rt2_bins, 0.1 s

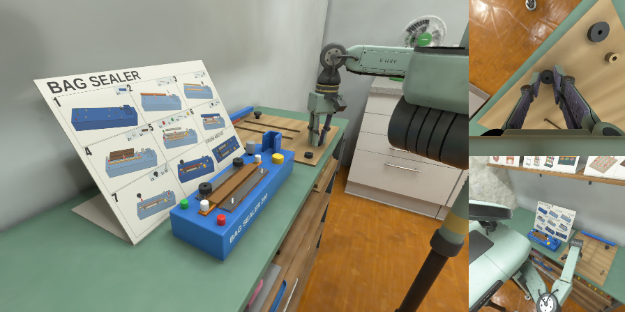R 452 -286 32, 0 0 -100, 71 71 0, 22. Base. Camera 323 460 323, 46 -77 -45, -86 -51 0

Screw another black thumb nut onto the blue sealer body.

0 128 128 131 128 128 128 254 128 128 128
